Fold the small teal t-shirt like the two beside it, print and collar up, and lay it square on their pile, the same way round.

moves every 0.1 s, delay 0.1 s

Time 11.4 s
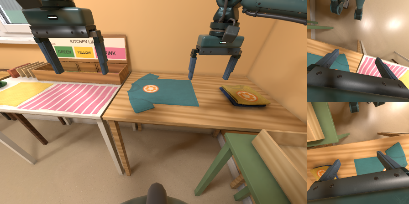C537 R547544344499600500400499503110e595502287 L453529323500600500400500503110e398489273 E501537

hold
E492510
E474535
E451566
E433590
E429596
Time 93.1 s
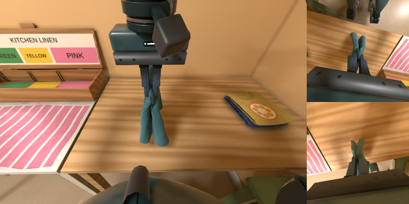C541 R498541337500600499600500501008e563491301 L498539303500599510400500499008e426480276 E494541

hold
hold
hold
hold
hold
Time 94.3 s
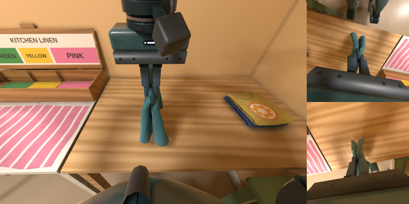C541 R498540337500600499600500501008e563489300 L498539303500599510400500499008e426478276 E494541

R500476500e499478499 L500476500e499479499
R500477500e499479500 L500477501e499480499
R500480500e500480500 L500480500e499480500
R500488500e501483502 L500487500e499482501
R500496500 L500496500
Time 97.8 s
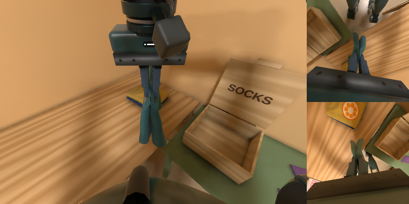C541 R498541337500600499600500502008e563491301 L498539303500599510400500499008e426479276 E494541

hold
R500500501500501500500 L499500502500501500500
R500500503501502501500 L499500504
R500500505 L499500506500502501500
R500500507500502502500 L499500507
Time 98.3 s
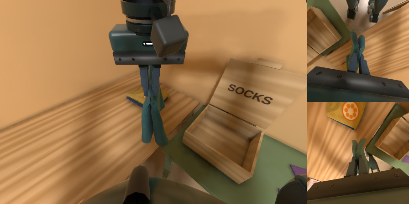C541 R498541338499600500600501500008e563491301 L498539304499599510400499500008e426480277 E494541

R500500508500502502500 L498500508501502502500
R500500509500502502500 L497500509501502502500
R500500510500502502500 L497501510500503502500
R500500512500503502500 L497501512500503502500
R500500514501503503500 L497500514501503503500
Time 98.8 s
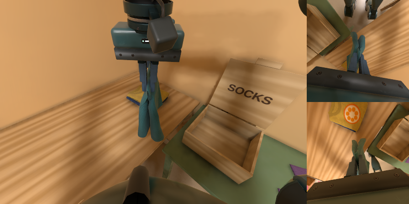C541 R498541344495600500600505496008e563493302 L496539310496599511400496504008e427482279 E494541

R499500514501503503500 L496500514501503503500
R499500515501504504500 L495501515501503504500
R499501516501504504500 L494501517501504504500
R500501517501504504500 L495500518501504504500e507501503
R499501517501504504500 L495500518501504504500
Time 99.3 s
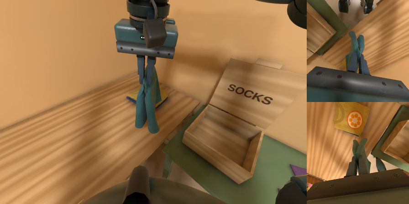C541 R498541352489599503599512489008e562495304 L494540319490599513401489511008e430483282 E494541

R499501517501504504500 L495501517502504504500
R499501517501504504500 L495502517502504504500
R499500517501504505500 L495501517501504505500
R499501517501504505500 L495501518501505505500
R499501517501504505500 L495501518502505505500
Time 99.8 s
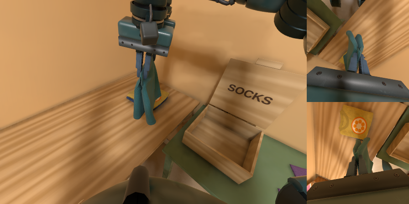C541 R497542362481598505596520482008e561499307 L491540328483597516404480518008e433485285 E494541

R498501517502504504500 L494501518502504505500
R499501516502504504500 L494501517502504504500
R499501516502504505500 L494501518502504504500e507502502
R498501517502505505500 L494502518502504505500
R499501516502505505500 L495501517502504505500
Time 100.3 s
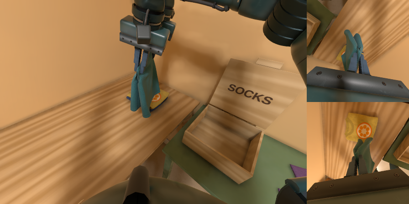C541 R497542371473596510593528476008e559502309 L488540338476595521407471524008e437487287 E494541

R498501516502504505500 L494501518502505505500
R498501517502504505500 L494501518503505505500
R498502517502504505500 L494502518503504505500
R498502516502504505500 L494502517503504505500
R499501516502505505500 L494502517502505505500
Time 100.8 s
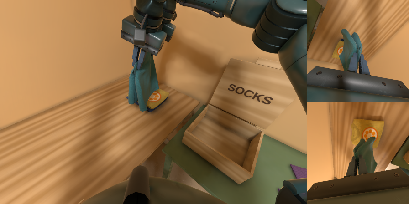C541 R496543380466593516588538470008e557506311 L485541347470591527413462530007e440490289 E494541

R498502516502505505500 L494502518503505505500
R498502516503504506500 L494502518503504505500e506502502
R498502516503504506500 L494502518503504505500e506502502
R499502516503505505500 L494502517503505505500e505503503
R497503515503505505500 L493504517503505505500e504504503
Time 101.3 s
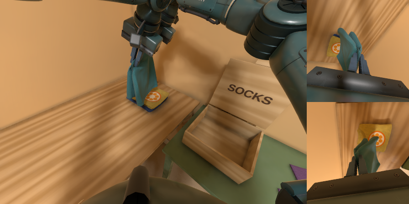C541 R495544388458588523581548465008e556510312 L481543357464587534419453535007e442492291 E494541

R497504516503505506500 L493504518504505506500
R498504516503504506500 L494503518504505506500
R498503516504504506500 L494504518504505505500
R497504515504505506500 L493504517504504505500
R498504515503505505500 L493504517504504506500
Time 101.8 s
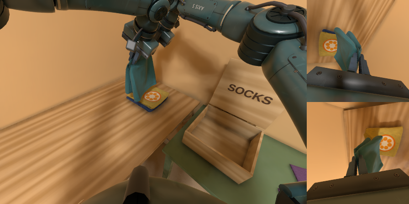C541 R494546396452582532573557462007e556513314 L478545366460581543427443538007e444494292 E494541

R498504515504505505500 L494504518504505506500
R497505515504505506500 L494505517504505506500
R498505515504505506500 L493505517504505505500
R498504515504504505500 L493505516504505505500
R498504513504504505500 L494504515504504505500e503502501
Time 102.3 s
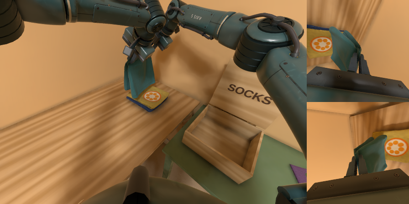C541 R493549405447574542562567460007e556518315 L474547376455572553438433540007e445498295 E494541

R497504511504504505500 L495504514504504505500
R499503510503504504500 L496503512503504504500
R498503510503503504500 L496504510503503503500
R498503509503502503500 L496503510503503503500
R498502507502502503500 L497502508503503503500e496507504
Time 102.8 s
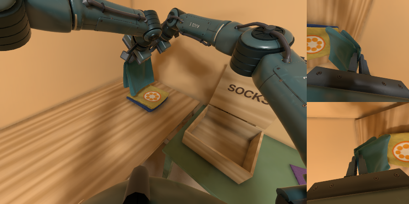C541 R492551410445567550555574461007e556521316 L472550383454566560445426539007e446500296 E494541

R498502506502502503500 L497502507502502502500e495508505
R499502505501502502500 L497502505501501502500e497505503
R500501503501502501500 L498500504501501502500
R500500501501501501500 L499501502501501501500
hold
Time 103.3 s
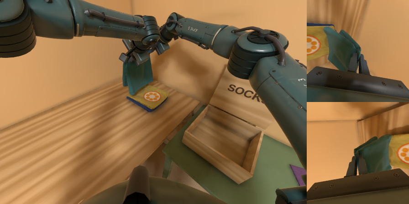C541 R491552413444564553551577461007e555522317 L471550386454563563449423539007e445502298 E494541

L500500500
hold
hold
R500500501
R498500502 L499499501501500501500
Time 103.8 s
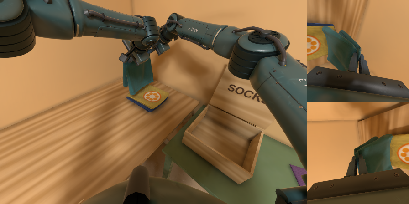C541 R491552413444564553551577461007e556522317 L471550386454563563449423539007e444502298 E494541

R496500503501500501500 L498499502
R495500503502500503500 L496500503502500502500
R496500504503501504500 L495500504503501504500
R496501504504501504500 L495501504503501504500
R495501504504501504500 L495501504504501504500e498504502
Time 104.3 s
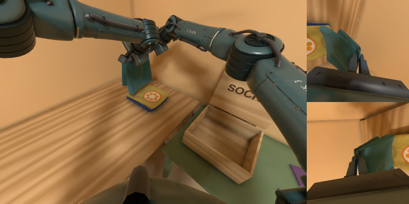C541 R489552414442559556547581465007e555524317 L469550387451558566453419536007e445503298 E494541

R494501505504501505500 L494501505504501505500e497506503
R493501506505501506500 L493501505505501506500e497506503
R493501505505501506500 L493502505505500506500e498506503
R494503505505501506500 L494503505505500506500e498507503
R495503505505501505500 L495503505505501506500e498506503
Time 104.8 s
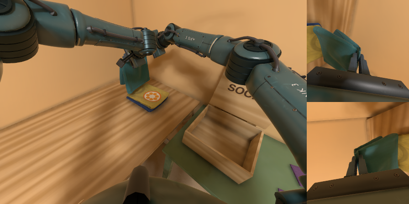C541 R485553417437548562538588471007e556528318 L465551390447547571462412529007e443506300 E494541

R495504504505501505500 L495504504504501505500e497506503
R496503503504501505500 L496504503504501504500e497507503
R497504503503501504500 L497504502504501504500e498507503
R498505502503501504500 L498504502503500504500e498508503
R498504501503501503500 L498505501502500503500e498508504
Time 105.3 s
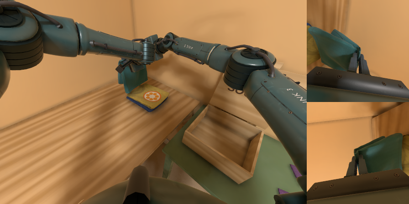C541 R483555419435538566531592477007e557532318 L463553392445537575470408523007e442510301 E494541

R500505501502500502500 L499506500502500502500
R500507500501500502500 L500507500501500502500
R502510499 L502509499501500502500
R503511498501500501500 L503511498e500509503
R504511497 L504511496e498511504
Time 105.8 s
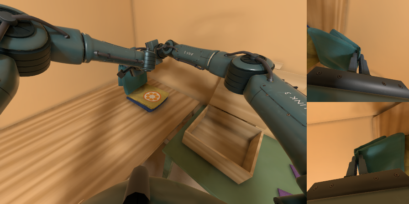C541 R484560419434535567528594479007e560536318 L464558391443533575472406521007e442514303 E494541

R505510496 L505511496e499510503
R506507495 L506507495e502506502
R508505495 L508505494
R509503494 L509503493
R511503492499500499500 L511503492
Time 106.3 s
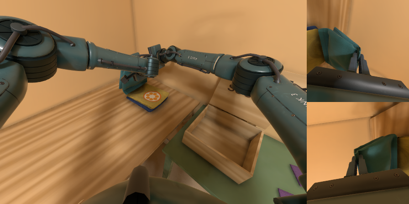C541 R488563416434534567528594479007e566536318 L467562388443534575472406521007e443516304 E494541

R512503491 L512503491499500499500
R512503490499500499500 L513503491
R512504491 L512503491499500499500
R512503492499500499500 L511504491499500499500
R511504492 L511504492499500499500
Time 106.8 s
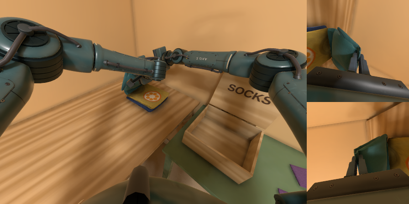C541 R494565411435537566530593477007e574531316 L474564384444536575471407523007e446517304 E494541

R510504492499500499500 L511505492499500499500
R510506492499500498500 L510505492499500499500
R510507492499500498500 L509506493499500498500
R510506493 L510507493
R510506493499500499500 L510507493499500499500
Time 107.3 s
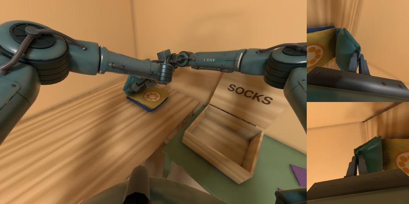C541 R500568407436539566532592476007e580527313 L479567380445539574468408524007e448518304 E494541

R508507493499500498500 L509506493499500499500
R507506495499500498500 L507505494499500498500
R506506495 L507505495
R506505496499500499500 L506505496
R505504496 L505505496499500499500
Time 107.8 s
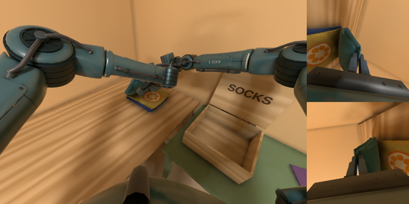C541 R504572404437542565534590474007e583525312 L483570376446541574466409526007e450520304 E494541

R505503497 L504504496e504498499
R504503498499500499500 L503503497
R502502498 L503502498
R500501499
hold
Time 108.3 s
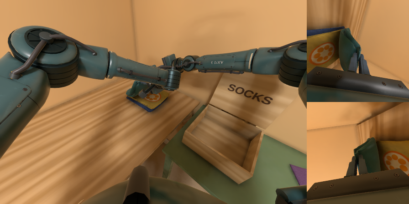C541 R505573403437544564535590473007e584525311 L485571375446542573465410526007e452520304 E494541

hold
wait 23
R502501499 L501501500
R503503498 L501502499499499499500
R504504497 L502503498
R504504497500500499500 L504504497499500499500
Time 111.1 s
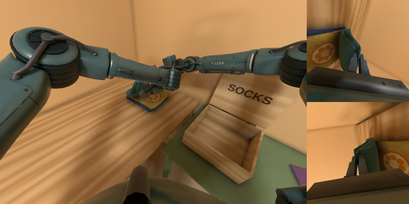C541 R506574402437544564535590473007e585525311 L485572375446543572464411527007e452520304 E494541

R505505496499500499500 L505505496
R505506496499500499500 L506506496499500498500
R506507496499501498500 L506507495499500498500
R506508495499500498500 L506508495499500498500
R506509495498500498500 L507509495499500498500
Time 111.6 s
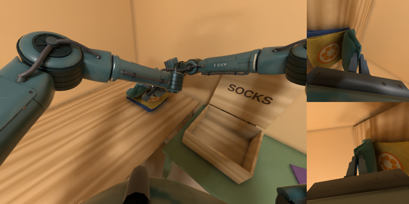C541 R509577399439547564538588472007e587523310 L489576372448546572461412529007e454522304 E494541

R508510495498500498500 L507509495498500498500
R506509495499500498500 L506509495
R506510495499500498500 L506509495499500498500
R505510496498500498500 L506510496499500498500
R506509497498500498500 L506510496498500498500
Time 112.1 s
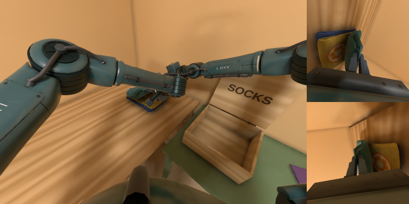C541 R513583397441551562541586469007e588522309 L492581370449550570458414531007e455525305 E494541

R506510496 L505510496498500498500
R505510496499500498500 L505510496499500498500
R505511496498500498500 L505510496499500498500
R504510497498500498500 L505511496498500498500
R505511497 L505511496
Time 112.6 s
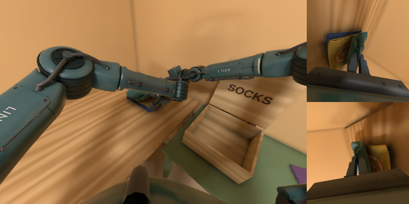C541 R515588395442555561544583467007e589523309 L495586368451554569455417533007e456528305 E494541

R504511497499500498500 L505511497499500498500
R505512497499500498500 L504511497499500498500
R503511497499500498500 L503511497498500498500e503503500
R504512497498500498500 L503511498
R503511498 L503511498499500498500
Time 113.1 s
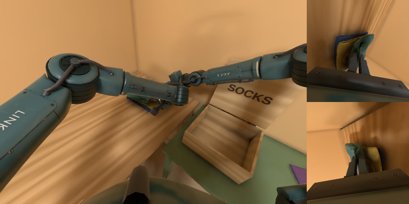C541 R518594393444558559547581465007e588524310 L497592366453557567453419535007e458531305 E494541

R503512499499501499500 L503512498
R502511499499501499500 L502512498499500499500e500511501
R501510499499500499500 L502511498499501499500e497514502
R501510499499500499500 L501509499499500499500e495512501
R501509499499500499500 L501508500
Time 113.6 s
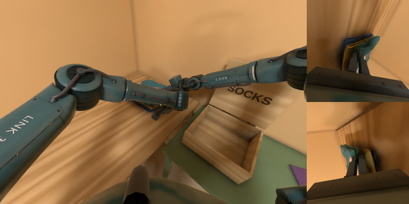C541 R519601392446560559548580463007e587526311 L498599365454559567451421537007e457538306 E494541

R500507499 L501507500500500499500
R501505500500500499500 L501505500
R501505500 L500505499
L500503500499500500500
hold
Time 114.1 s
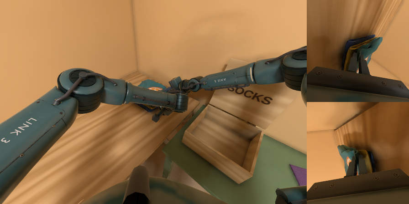C541 R519602392446560559549579464007e587527311 L498601365455559567451421536007e458539306 E494541

L500502500
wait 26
R501502501499500499500
R501501501 L500501499499501499500
R502500501499500499500 L501500498
R503498500 L501498498
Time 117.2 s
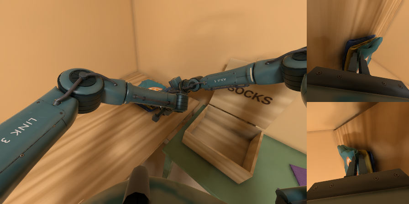C541 R519602392446561558549579463007e587527311 L498601365455560567451421537007e457538306 E494541

R504499499 L502498498
R504499498 L503499498
R504499498 L504499497
R503499498500500500516 L504499498500500500516
R502500499
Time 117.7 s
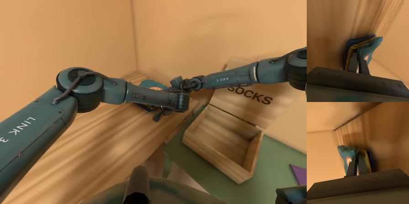C541 R521601391446561558549578463009e589526310 L500600364455560566451422538007e458538305 E494541

hold
L499500500
hold
L500500500
hold
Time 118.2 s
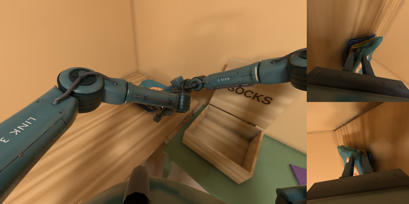C541 R521601391446561558549578463023e589526310 L500600363455560566451422538023e458538305 E494541

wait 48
R501500499 L501500499
R503499497 L503499498
R505498496499500499500 L505499496
R506498495 L506498495499500499500
R507498494499500498500 L507497494
R508497494499500498500 L508496494499500498500
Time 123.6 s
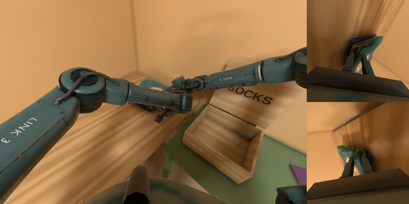C541 R523601389447563557550578462023e590523308 L502599362456561566450422538023e460538305 E494541

R509495492498500497500 L510495492498500497500
R510495491497501496500 L510494491498500496500
R508492490497501496500 L509492490497501495500
R507491491497501495500e501483493 L507491490497501495500
R505490492497501494500e504490494 L505490492497500495500
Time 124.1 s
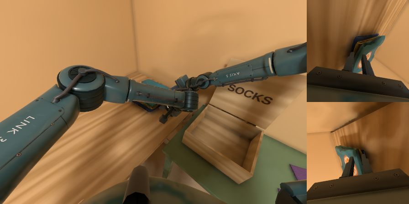C541 R528597384452568555555573458023e591514305 L507596357461566564445428542023e459536305 E494541

R503489494496500494500 L502489495496500494500
R501486495496500494500e505495495 L500486495495500494500
R500486495496500493500e503495496 L499485495495500494500
R499485494495500493500e502497497 L499485495495500494500
R499484495495500494500e502499498 L499485496496500494500e487489501
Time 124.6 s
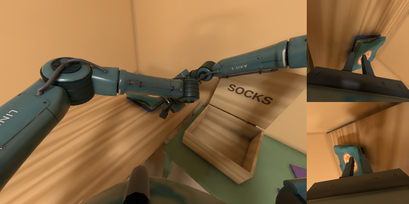C541 R529590381461577550563562453023e593512303 L508589354469575558438438547023e452531306 E494541

R498484496495500494500e501499499 L498485496496500494500
R498484496495500494500e499500501 L498484495495500494500
R497486496496500494500e499501501 L497485496495500494500
R497486497496500495512e497501502 L497486497496500494512
R496486497495499495500e494497502 L497486498496500495500
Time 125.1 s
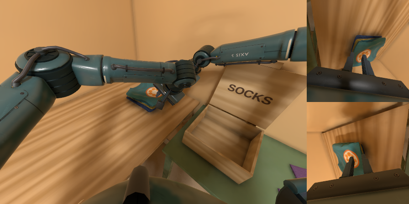C541 R528582379470585543569550448023e593512303 L507580351478583551431449552023e445527306 E494541

R496485497495499495522 L496486498496500495524
R495485498496500495500 L495485498496499495500
R495486498496500495517 L495486498495499495537
R494486498495499496500 L495486499495500496500
R494486499495499496516 L494486500496500496532
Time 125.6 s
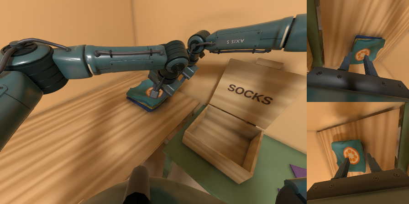C541 R525574378478591535573539444060e587508305 L505572350486589544427461556045e439525306 E494541

R494486500496500496500 L494486499496500496500
R494486500496500496516 L493487499496499496527
R494488500496500497500 L494488500496499496500
R494490500497499497517 L495490501497500497521
R495491500497499498500 L495491501498500498500
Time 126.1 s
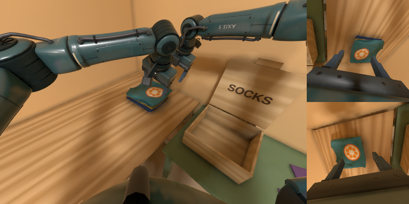C541 R522567377484595527576530442089e579505306 L501565350493593537424471558089e434523305 E494541

R496492500497500498516 L496492500498500498516
R497495500 L497494500498500499500
R497497501499500499500 L497496501
R499498500
L499499500500500499500
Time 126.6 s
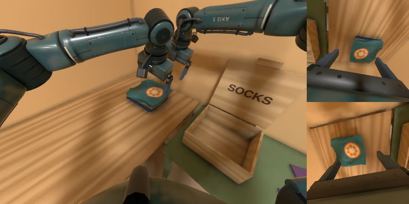C541 R520564378486596523577525441110e576505307 L499562350495594534423474559110e432522305 E494541

R500500500
hold
R500500500
R501499497 L499500496499499500500
R502498493499500499500 L497499492498498500500
